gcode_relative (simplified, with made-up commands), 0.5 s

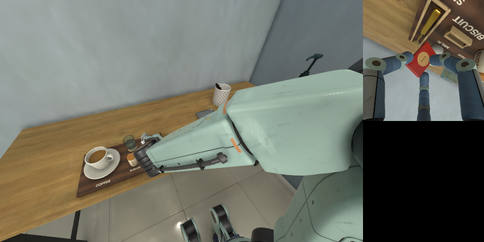R 446 169 102, 71 -6 -70, 3 100 -5, 33, tips 0 -28 147, 17 10 144, -22 15 146. Base. Head -22 43. Camera 91 179 550, 68 -27 -68, -37 -93 0

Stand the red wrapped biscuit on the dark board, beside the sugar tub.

G91 G1 X-24.6 Y31.9 Z-14.6 A-11.3 B2.0 C18.7 S18.4
M100 (middle) -1.7 0.4 0.8
